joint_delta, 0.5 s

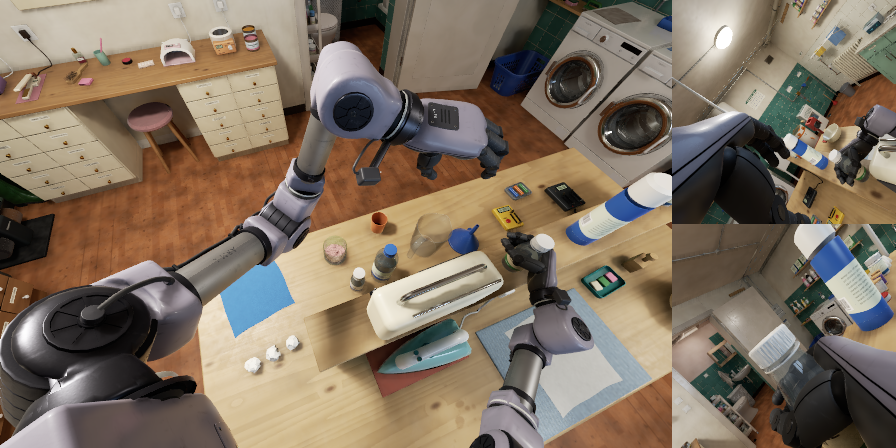R joints 46 -4 25 -80 45 147, 729 -4 340, 9 98 -18, 99 -8 8, 0, tips 16 37 121, 21 55 123, 5 44 119, -11 49 121, -31 63 108. L joints 49 19 113 -128 97 155, 538 140 607, 48 -13 -87, -54 74 -41, 63, tips 15 -8 125, 24 -86 125, 5 -86 125, -14 -86 122, -36 -85 110. Torso joints 763. Base. Camera 204 51 921, 34 39 -86, 75 -66 0

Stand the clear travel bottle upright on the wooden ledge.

R500500499501500500511t499491501i501509501m500512502r499511500l498508501 L500500500500500500501t500500500i500500500m500500500r500501500l500500500 B500500500
